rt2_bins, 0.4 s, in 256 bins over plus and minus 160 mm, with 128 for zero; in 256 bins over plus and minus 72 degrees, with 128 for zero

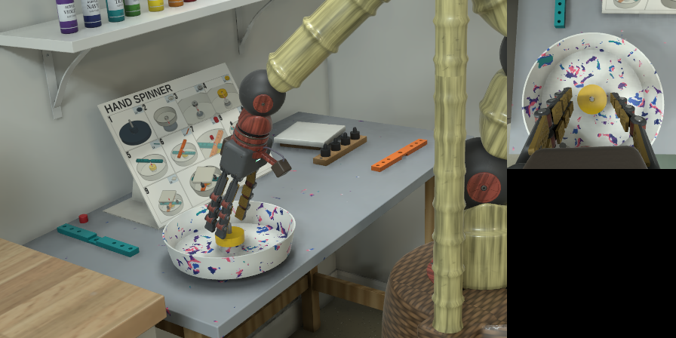R 433 240 91, 35 7 -93, 19 -98 -1, 67. Base. Camera -615 1110 703, 70 -63 -35, -69 -72 -8

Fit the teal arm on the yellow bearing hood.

0 151 138 150 129 130 128 180 128 128 128
